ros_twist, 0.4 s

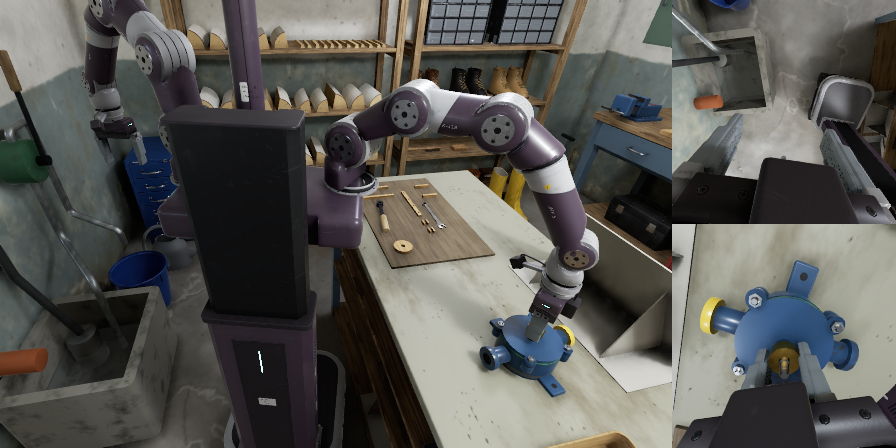R -153 -616 94, 0 0 -100, -78 63 0, 34. L 237 498 263, 0 0 -100, 0 -100 0, 94. Base. Camera -704 -206 716, 82 6 -56, 8 -100 2

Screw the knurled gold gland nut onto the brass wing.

right_twist: {linear: {x: 0.000, y: 0.000, z: -0.001}, angular: {x: -0.02, y: -0.01, z: -2.25}}
right_gripper: {position: 0.024}
left_twist: {linear: {x: 0.000, y: 0.000, z: 0.000}, angular: {x: 0.00, y: 0.00, z: 0.00}}
left_gripper: {position: 0.094}
cmd_vel: {linear: {x: 0.000, y: 0.000}, angular: {z: 0.000}}
